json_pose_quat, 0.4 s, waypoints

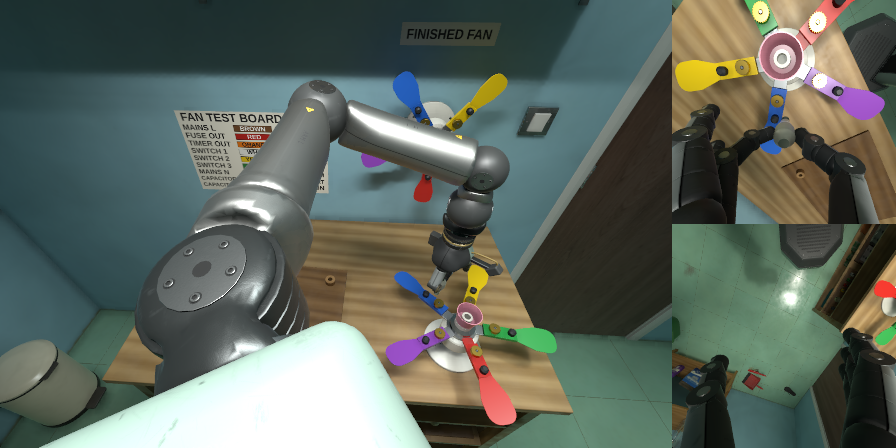R 523 -270 458, 0 0 -100, 0 100 0, 126, tips 0 -75 145, 23 74 147, 0 74 147, -23 74 147. L 498 344 222, 5 2 -100, -94 -33 -5, 19, tips 0 20 144, 23 -78 145, 0 -17 146, -23 -78 145. Base. Head 64 42. Camera 92 76 789, 32 66 -67, 90 -44 0
{"right": {"position": [0.523, -0.270, 0.458], "rotation": [0.001, 0.000, -1.000, 0.001], "gripper": 0.126, "thumb": [0.000, -0.075, 0.145], "index": [0.023, 0.074, 0.147], "middle": [0.000, 0.074, 0.147], "ring": [-0.023, 0.074, 0.147]}, "left": {"position": [0.498, 0.344, 0.222], "rotation": [0.023, -0.817, 0.577, -0.014], "gripper": 0.019, "thumb": [0.000, 0.020, 0.144], "index": [0.023, -0.078, 0.145], "middle": [0.000, -0.017, 0.146], "ring": [-0.023, -0.078, 0.145]}, "base": [0.000, 0.000, 0.000], "head": [1.114, 0.739]}

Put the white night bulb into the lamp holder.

{"right": {"position": [0.522, -0.270, 0.459], "rotation": [0.001, 0.000, -1.000, 0.000]}, "left": {"position": [0.538, 0.278, 0.215], "rotation": [0.022, -0.776, 0.630, -0.018], "gripper": 0.004, "thumb": [0.000, 0.010, 0.141], "index": [0.023, -0.079, 0.145], "middle": [0.000, -0.002, 0.141], "ring": [-0.023, -0.079, 0.145]}}
